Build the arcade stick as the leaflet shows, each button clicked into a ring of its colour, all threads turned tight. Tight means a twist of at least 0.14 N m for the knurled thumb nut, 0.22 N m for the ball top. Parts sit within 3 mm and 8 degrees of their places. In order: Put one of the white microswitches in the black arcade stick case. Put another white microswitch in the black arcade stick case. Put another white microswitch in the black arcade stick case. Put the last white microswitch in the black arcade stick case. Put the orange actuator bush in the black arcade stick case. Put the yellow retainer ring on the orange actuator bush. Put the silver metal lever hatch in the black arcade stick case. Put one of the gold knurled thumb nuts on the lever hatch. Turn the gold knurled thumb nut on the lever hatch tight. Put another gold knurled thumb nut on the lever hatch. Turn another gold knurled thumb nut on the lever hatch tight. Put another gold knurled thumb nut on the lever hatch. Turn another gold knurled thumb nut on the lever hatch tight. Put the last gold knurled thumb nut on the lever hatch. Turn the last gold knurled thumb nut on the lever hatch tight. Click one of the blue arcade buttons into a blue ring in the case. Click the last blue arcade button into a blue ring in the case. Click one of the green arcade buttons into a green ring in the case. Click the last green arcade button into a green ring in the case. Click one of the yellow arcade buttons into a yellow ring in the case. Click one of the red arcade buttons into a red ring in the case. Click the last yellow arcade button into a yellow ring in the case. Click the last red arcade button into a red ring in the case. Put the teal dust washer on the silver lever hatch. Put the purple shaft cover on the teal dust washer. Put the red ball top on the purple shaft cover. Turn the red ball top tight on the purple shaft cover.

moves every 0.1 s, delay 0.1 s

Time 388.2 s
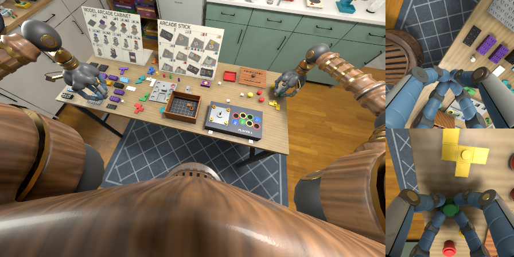C566 R651672394500600500449500586028t500476678i524500678m500524678r476500678e663586293 L387632355500600500411500545005t500512678i513500677m500488678r489500678e335565267

Ri490500496
hold
hold
hold
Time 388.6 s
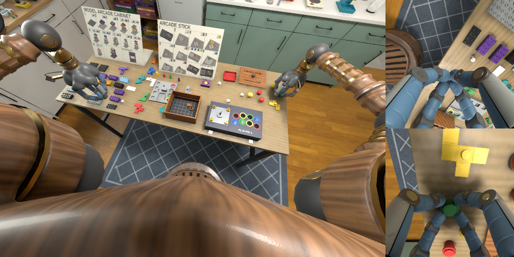C566 R651672394500600500449500586028t500476678i524500678m500524678r476500678e663586293 L387632355500600500411500545005t500512678i513500677m500488678r489500678e335565267

hold
R502503501
R503503501
hold
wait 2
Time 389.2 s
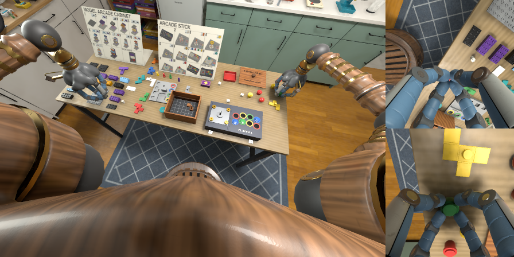C566 R652672394500600500449500586028t500476678i524500678m500524678r476500678e663586293 L387632355500600500411500545005t500512678i513500677m500488678r489500678e335565267

R497494498
R491487493
R483487486
R474491478500501500500
R463492470499502500500e510493481
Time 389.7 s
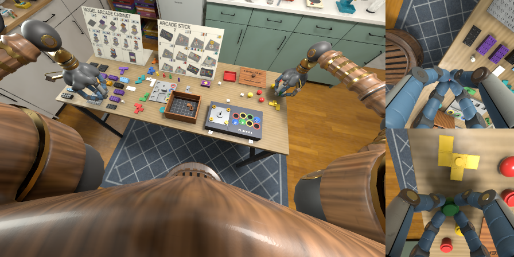C566 R647668390500600500449500586028t500476678i524500678m500524678r476500678e665584289 L387632355500600500411500545005t500512678i513500677m500488678r489500678e335565267

R455491464499503501500e510492480
R451490460499503501500e509494481
R449489458499502501500e507496484
R448489458499502501500e504498489
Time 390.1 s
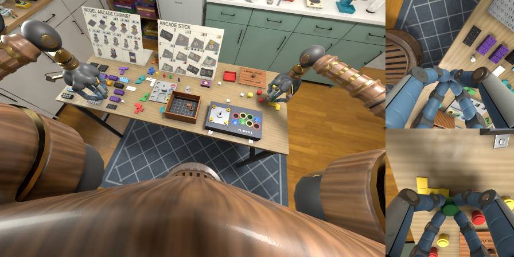C566 R626662373501600501453500588028t500476678i524500678m500524678r476500678e670582278 L387632355500600500411500545005t500512678i513500677m500488678r489500678e335565267

R448489458499503501500e502498494
R449490459e501499498
R452490461498502501500e499499504
R459491467498502501500e498499508
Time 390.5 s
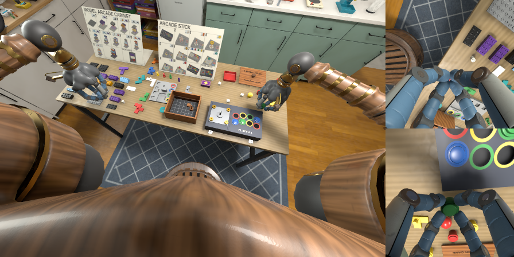C566 R603656355501600501456499590028t500476678i524500678m500524678r476500678e671583276 L388632355500600500411500545005t500512678i513500677m500488678r489500678e335565267

R467494474499502501500e497500509
R479504483
R488512491
R495511497
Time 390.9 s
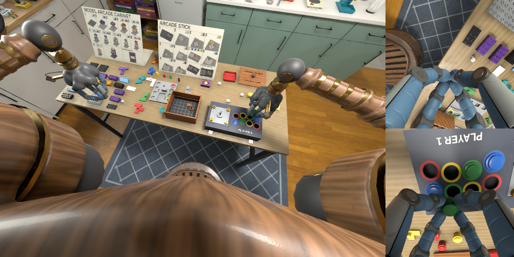C566 R590655344501600501458500591028t500476678i524500678m500524678r476500678e671585277 L388633355500600500411500545005t500512678i513500677m500488678r489500678e335565267

R500505500499500501500
hold
hold
R500507501i490499495m501491496r509500496
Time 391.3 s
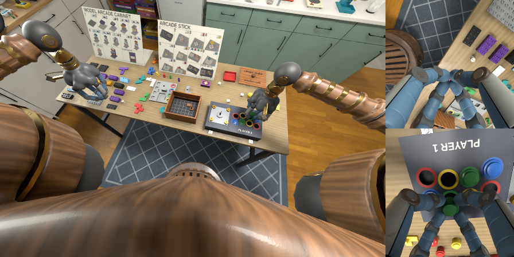C566 R589657343500600500458500591028t500476678i524500678m500524678r476500678e670586277 L388632355500600500411500545005t500512678i513500677m500488678r489500678e335565267

R500512501
R500514501
R501514501
R501510500
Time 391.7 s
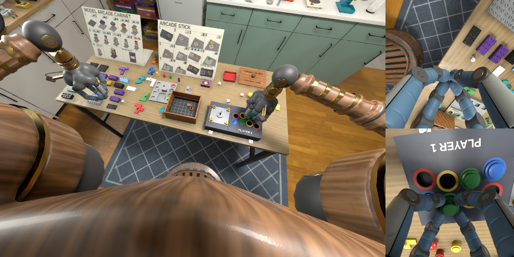C566 R589661343500600500458500591028t500476678i524499678m501524678r476500678e670589277 L388632355500600500411500545005t500512678i513500677m500488678r489500678e335565267

hold
hold
hold
hold
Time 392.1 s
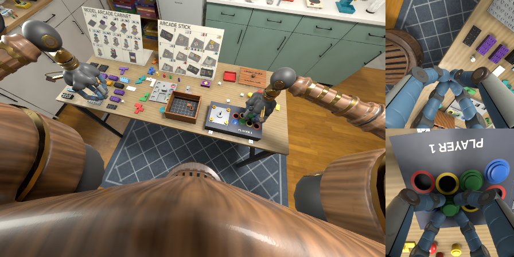C566 R589662343500600500458500591028t500476678i524499678m501524678r476500678e670589276 L388632355500600500411500545005t500512678i513500677m500488678r489500678e335565267

Rt500505498i492500497m500493497r507500497
Rt500502499i497500499m500498499r502500499
Rt500499500i501500500m500501500r499500500
Rt500499500i501500500m500501500r499500500
Rt500498500i502500500m500502500r498500500
